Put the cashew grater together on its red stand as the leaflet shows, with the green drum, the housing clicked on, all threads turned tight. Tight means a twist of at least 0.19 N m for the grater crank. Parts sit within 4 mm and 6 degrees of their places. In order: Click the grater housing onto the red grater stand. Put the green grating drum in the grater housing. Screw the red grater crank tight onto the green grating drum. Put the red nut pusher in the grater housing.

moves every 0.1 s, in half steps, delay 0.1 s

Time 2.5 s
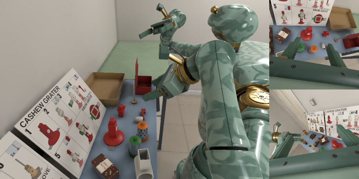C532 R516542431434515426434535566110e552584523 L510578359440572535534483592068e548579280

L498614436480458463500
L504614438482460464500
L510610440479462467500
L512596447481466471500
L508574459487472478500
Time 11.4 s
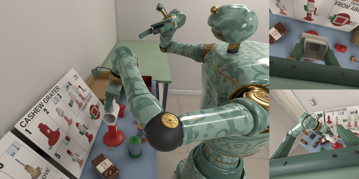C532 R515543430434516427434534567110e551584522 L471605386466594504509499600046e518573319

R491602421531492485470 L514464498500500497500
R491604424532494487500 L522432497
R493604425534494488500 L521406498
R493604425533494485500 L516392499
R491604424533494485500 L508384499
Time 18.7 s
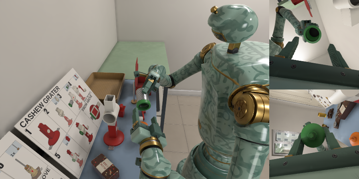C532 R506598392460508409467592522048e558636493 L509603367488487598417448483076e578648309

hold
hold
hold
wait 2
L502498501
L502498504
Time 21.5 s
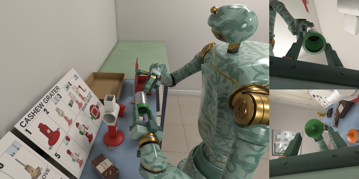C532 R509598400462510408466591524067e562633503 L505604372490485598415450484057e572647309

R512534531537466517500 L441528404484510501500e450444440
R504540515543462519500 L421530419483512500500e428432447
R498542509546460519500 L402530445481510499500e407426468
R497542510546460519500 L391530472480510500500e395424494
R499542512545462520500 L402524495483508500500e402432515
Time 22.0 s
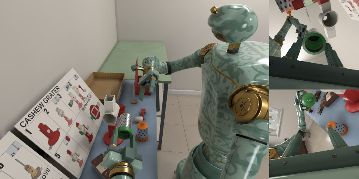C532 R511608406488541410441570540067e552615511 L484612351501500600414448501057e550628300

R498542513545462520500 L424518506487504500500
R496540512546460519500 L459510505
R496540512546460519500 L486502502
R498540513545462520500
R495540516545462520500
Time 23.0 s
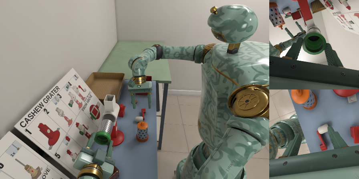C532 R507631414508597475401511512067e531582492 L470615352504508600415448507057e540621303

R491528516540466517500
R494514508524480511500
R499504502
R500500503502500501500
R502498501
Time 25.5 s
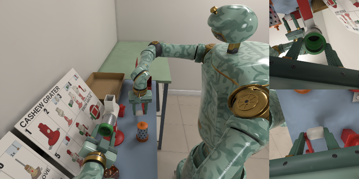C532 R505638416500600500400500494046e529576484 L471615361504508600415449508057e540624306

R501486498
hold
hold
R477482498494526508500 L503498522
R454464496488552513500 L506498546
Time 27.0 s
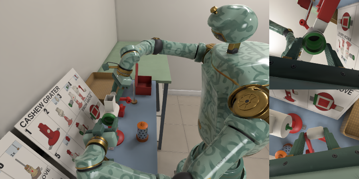C532 R471610413460592495470492595046e528571479 L472615375513509599408539508057e536625314

R447454498487562518500 L502498501493500395500e488494516
R453458500488556516500 L502498501492500397500
R473474500492534511500e500478473 L502498501490500396500
L502498501493500402500
R502496501 L502498501497500440500
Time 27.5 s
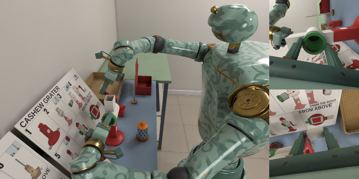C532 R462602413451587504509500600046e528566471 L472615375518502598482598501057e534625317

R502498501 L502496501500500480500
hold
L502498501
R503502500
R504518495
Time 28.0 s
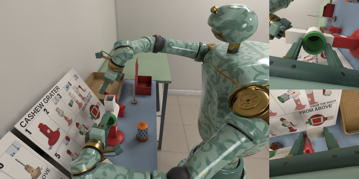C532 R462602413451587504509500600046e528566471 L472615376518501598491600501057e534625317

R504534491
R502526484
R500510480
R501502478e501490478
R500500483e501486481
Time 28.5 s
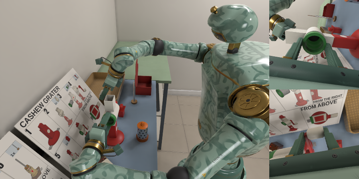C532 R462608409451587505509500600046e528568467 L472615375518501598491600501057e534625317

R501498488499500502500
R502498491
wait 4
R502498497
R502500497
R504498498
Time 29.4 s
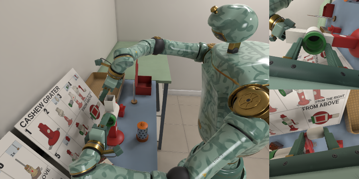C532 R461608408450587505508499600046e528567466 L472615375518501598491600500057e534624317

hold
R502496497
R501496496
R500498497
hold
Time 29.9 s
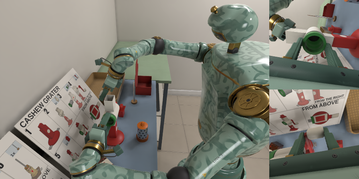C532 R461608408450587505508499600046e528567466 L472615375518501598491600501057e534625317

R500500497
R500500497
R501502498
R504502498
R507500498
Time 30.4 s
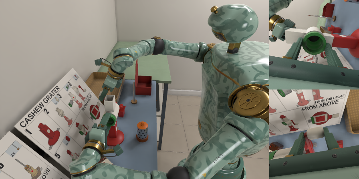C532 R461608408450587504508500600046e528567467 L472615375519502598491600500057e534624317

hold
R505498496
R507498498
R505496496
R504494498
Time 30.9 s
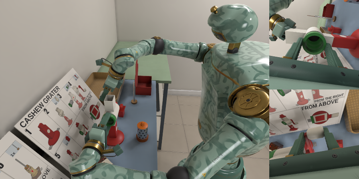C532 R462608408450587505508499600046e528567467 L472615375519501598491600501057e534624317

R502492497
hold
R501492498
hold
R500498500
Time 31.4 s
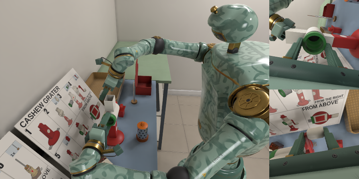C532 R462607408450587505509500600046e528566467 L472615375519501598491600501057e534625317

R501498498499500502500
R501498498500500503500
R501498498500500503500
R501498498500500503500
R501498498499502504500
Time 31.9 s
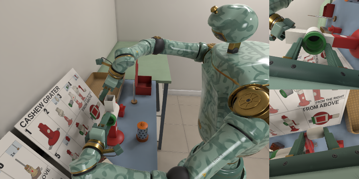C532 R461607408449586505509500600046e528567467 L472615376518501598491600501057e534625317

R500498497498504503500
R500498497496506502500
R501498496494506501500
R501498496493506502500
R500498497493504502500
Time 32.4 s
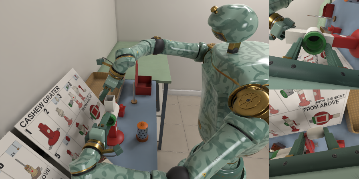C532 R462607407448585504510502599046e528567467 L472615375519502598491600500057e534624317

R500496497494502501500
R502496497496502499500
R501496498
R500498497
R500498497496502502500
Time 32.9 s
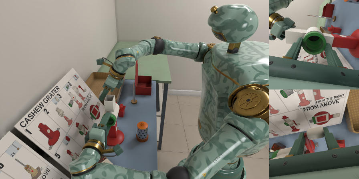C532 R462607407448585504510502599046e528567467 L472615375518502598491600500057e534624317

hold
hold
R500498497496502502500
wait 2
R502498497 L502496504503502500500
hold
R500496497
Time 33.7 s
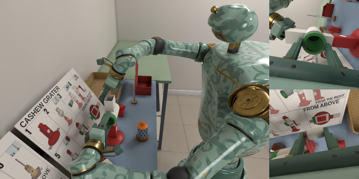C532 R462607407448585504510502599046e528567468 L472615375519502598490600500057e534624317

R498494499
R498496499
R497498498
hold
hold
R500500497
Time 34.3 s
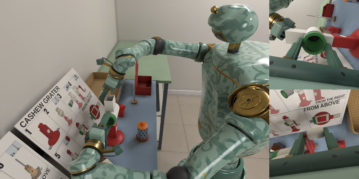C532 R461607407448585503509502600046e528567467 L472615375519502598491600500057e534624317

R501502498
hold
R501500498
R504500498
R507498498
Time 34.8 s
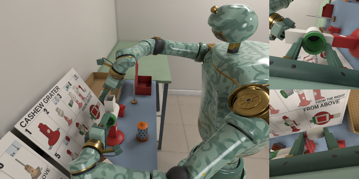C532 R462607407447585503510502599046e528567468 L472615375519502598490600499057e534624317

R504498498
hold
R505496496
hold
R502494497
R502494497
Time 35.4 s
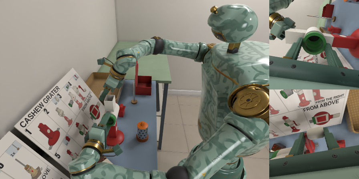C532 R462607407447585504510502599046e528567468 L472615375519502598491600500057e534624317

R502492497
R500492497
R497494498
hold
R501494498
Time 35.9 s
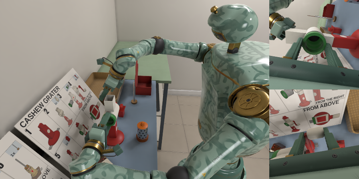C532 R462607407448585504509501600046e528567467 L472615375519501598491600501057e534624317

R502494497495504504500
hold
R501496498495502504500
hold
R500498497496502502500
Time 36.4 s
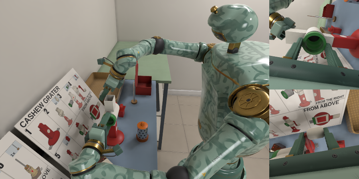C532 R462607407446584504510502600046e528567468 L472615375519502598491600500057e534624317

R497498498
R494498498
R494500498
R496502499
R500500500
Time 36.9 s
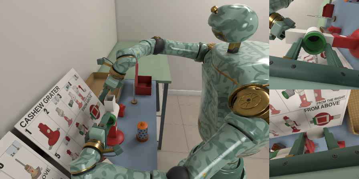C532 R461607407446584503508502600046e528567468 L472615375519502598491600500057e534624317

R503498500497506500500
R503498500498504496500
R501498498496504495500
hold
R501500498
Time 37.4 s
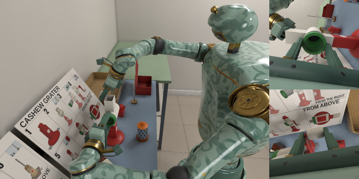C532 R462607407449586503510502599046e528567467 L472615375519502598491600500057e534624317

R500500497
R500502497497502500500
hold
R501502498
R504502498
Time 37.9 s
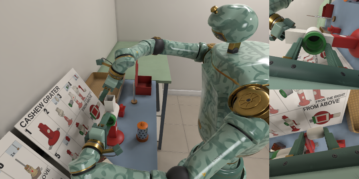C532 R461608407449586503510502599046e528567467 L472615375519502598491600500057e534624317

hold
R507502498
hold
R505502496
R504500498
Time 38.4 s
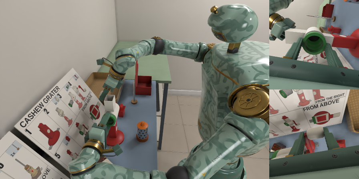C532 R462607407448586503510502599046e528567468 L472615375519502598490600500057e534624317

R502498497
R500496497
R500494497498500503500
R500494497
R500496497498502503500
hold
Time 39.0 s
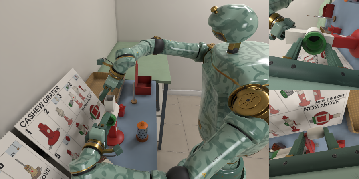C532 R462607407448585504510502600046e528567467 L472615375519502598491600500057e534624317

hold
R501496498
hold
R503496500
R502494497
R502494497
R502492497
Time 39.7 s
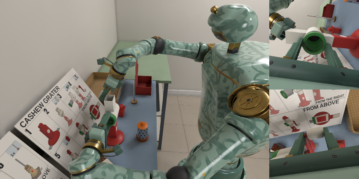C532 R462607407447585504510501599046e528567468 L472615375519501598491600501057e534624317

R504490498
hold
R503498500500500500500 L503498500500500500500
hold
hold
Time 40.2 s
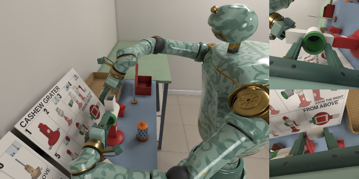C532 R462607407447585505510501599046e528566467 L473615375519501598490600501057e534624317

hold
R502498501 L502498501
R502498501500500500505 L502498501502500511505
L502498501504500552500
L503498500508500593500
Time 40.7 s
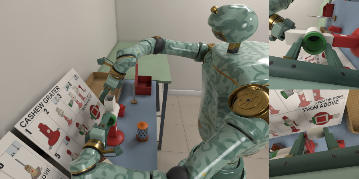C532 R462607407447585504510501599047e528567468 L472615375519503598473596502057e534624316

R501498498 L503498500509500609500
L501498498511500610500
L501498498510500612500e512510494
L502498501508500610500
L502498501509500609500
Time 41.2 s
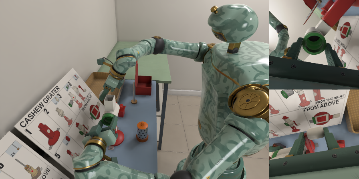C532 R462607407447585504510501600047e528567467 L473615375511510599403523509057e537625314

L503498500511500610500
L503498500510500612500
L503498500510500612500e516520502
L503498500509500609500
R500498500 L502498501509500609500
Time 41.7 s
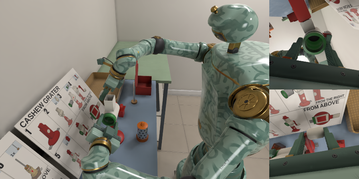C532 R462607407447585504510501599047e528567467 L473615375501507600433426506057e542630312

L500498500511500610500
L503500500510502612500e507514510
L503500500510500612500
L502500501509500609500
R501498498 L500498500510500612500
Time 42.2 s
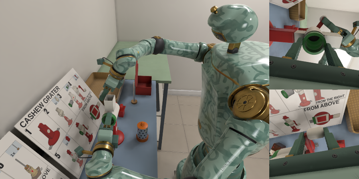C532 R462607407447585504510501600047e528567467 L473615375500497600533406497057e544633314

L500498500510500612500
L502498501511500610500e488496513
L502498501510500612500
L502498501510500612500
L502500501508500600500
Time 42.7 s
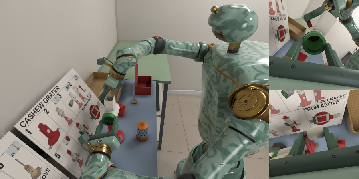C532 R462607407447585504510501600047e528566467 L473615375507490599598484491058e541631316

L502498501506500559500
L500498503501500508511
L501496506496500455500e505510506
L502496507491500414500
L502496507490500398500
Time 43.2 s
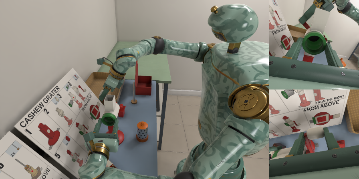C532 R462607407447585504510501600047e528566467 L473615376506491599597476491058e541631316

L502498507492500397500
L501498506493500395500e510510500
L502498504491500394500
L503498500490500396500
L501498498492500397500e502498494
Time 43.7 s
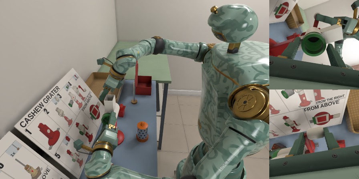C532 R462607407447585505510501599047e528567467 L473615376500497600532405497068e543633314

L500500500492500397500
L502500501490500398500
L502498501490500396500
L503498500490500396500e488490499
L501500498490500398500
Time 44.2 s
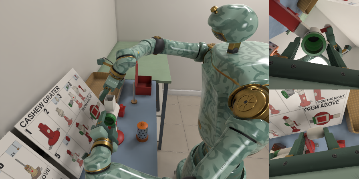C532 R462607407447585505510501599047e528567467 L473615376502506600438422506068e542631313

L500500500490500398500
L502500501492500397500
L503498500492500397500
L503498500490500398500e486488509
L502498501490500398500
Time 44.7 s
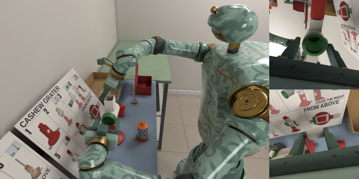C532 R462607407447585505510501599047e528566467 L473615376510510599401509509068e538627314

L502498501490500398500
L502498501492500407486
L502500501494500444500
hold
hold
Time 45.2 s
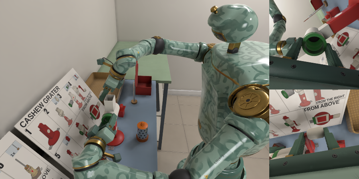C532 R462607407447585505510501600047e528567467 L473615376516507598426567507058e535625315

L503498500499500502495
hold
hold
L502500501501500508500
L502500501504500545500
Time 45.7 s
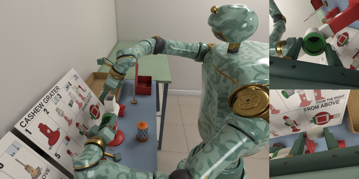C532 R462607407447585504510501600047e528567467 L473615376515508599425565507058e535625315

L502498501508500583500
L501500498509500599500e512512497
R501498498 L501498498508500603500
L500500500508500603500
L502498501508500603500
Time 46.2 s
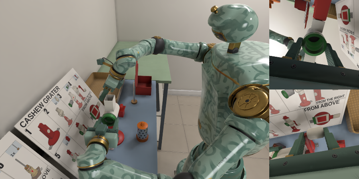C532 R462607407447585505510501599047e528566467 L473615376507510599402480509058e539627313

L502498501510500602500e514518501
L500498500510500602500
L500498500510500602500
L503498500508500603500
L503498500508500603500e508514509
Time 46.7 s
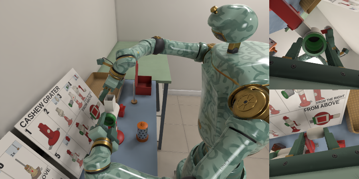C532 R462607407447585505510501599047e528566467 L473615376500504600463407503058e543631313

L502498501510500602500
R500498500 L500498500510500602500
L500496500510500602500
L503498500508500603500
L502498501508500603500e493500512
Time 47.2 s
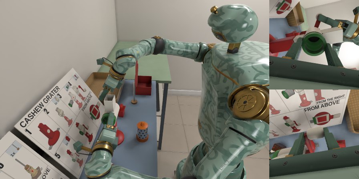C532 R462607406447585504510501599047e528566466 L473615376501494600557418495058e543633315

L502498501510500604500
L502498501508500603500
L503498500510502602500
L503498500509502596500
L502498501506500559500
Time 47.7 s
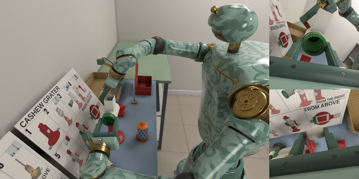C532 R462607406447585504510501599047e528566467 L473615376509490599600502491058e540630316

L502498501502500511511
L503498500497500460500e506510505
L503498500493500418500
L500498500490500398500
L500498500490500396500
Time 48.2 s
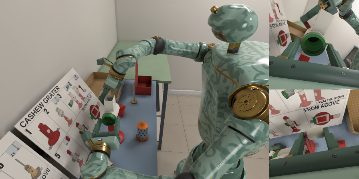C532 R462607407447585505510501599047e528567467 L473615376505491599591459492069e541632316

L502498501492500397500e512510497
L503500500492500397500
L500500500492500397500
L500498500492500397500
L503498500490500396500e501496496
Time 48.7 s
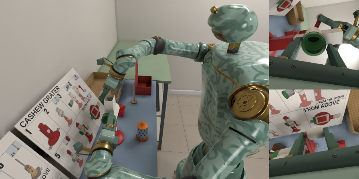C532 R462607407447585505510501599047e528567467 L472615376500498600515401498069e543633314

L503500500490500398500
L502500501490500398500
L500500500490500398500
L500498500490498396500
L503498500490500396500e486488502
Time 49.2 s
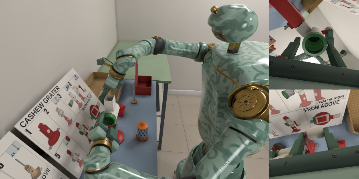C532 R462607407447585505510501599047e528567466 L472615376502507600426433507069e541629312

L503500500492500397500
L502500501490500398500
L502498501490500398500
L502498501492500397500
L503498500492500397500e486492512
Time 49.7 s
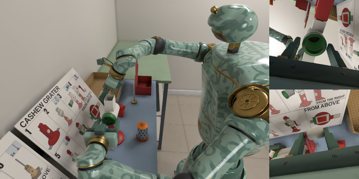C532 R462607407447585505510501599047e528567466 L473615376512509599404527509069e537626313

L503498500491500404486
L502498501494500441500
hold
L502498501500500497495
L502500501500500500500
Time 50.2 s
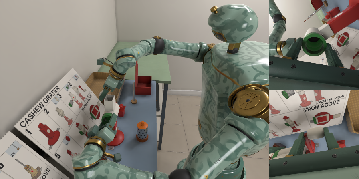C532 R462607407447585504510501599047e528567467 L473615376516507598426567507057e535625315

hold
hold
hold
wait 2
R501498498 L502498501504500545500
L502498501506500589500
